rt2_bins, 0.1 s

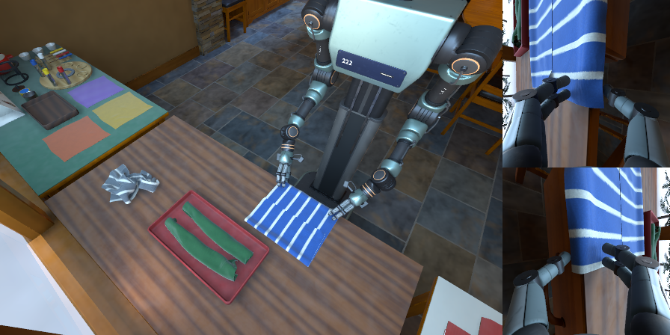R 370 -117 779, 66 37 -65, 71 -1 71, 46, tips 0 -32 146, 12 31 147, -12 31 146. L 372 140 780, 65 -38 -65, -70 1 -71, 47, tips 0 32 146, 12 -31 147, -12 -32 147. Base. Camera 978 168 1724, -49 -38 -78, -61 79 0

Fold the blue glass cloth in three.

0 128 128 128 128 128 128 171 128 131 128 128 126 128 128 126 128 128 128 129 128 128 128 171 128 125 127 128 131 128 128 130 128 128 128 128
